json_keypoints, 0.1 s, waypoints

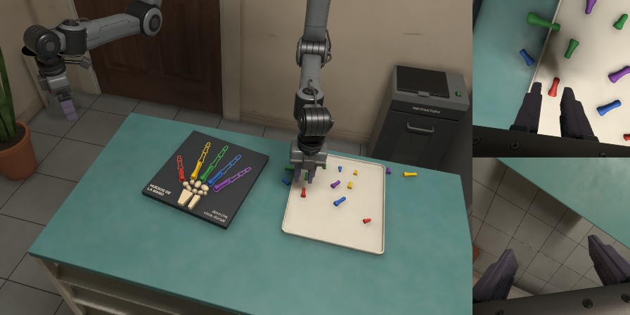R 583 -276 187, 0 1 -100, 52 85 1, 94. L 373 400 64, 1 0 -100, -43 90 0, 27. Base. Camera 1099 608 892, -60 -36 -72, -51 86 0
{"right": {"points": [583.4, -276.9, 307.1, 553.7, -324.8, 186.8, 613.1, -227.5, 187.4]}, "left": {"points": [372.5, 400.3, 184.0, 363.0, 421.2, 63.9, 383.3, 378.6, 64.1]}, "base": [0.0, 0.0, 0.000]}

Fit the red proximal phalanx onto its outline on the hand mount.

{"right": {"points": [582.6, -276.6, 307.1, 553.9, -325.4, 186.9, 612.0, -227.3, 187.3]}, "left": {"points": [368.9, 407.5, 165.9, 360.5, 429.8, 45.9, 376.6, 385.5, 45.8]}, "base": [0.3, 0.1, 0.000]}
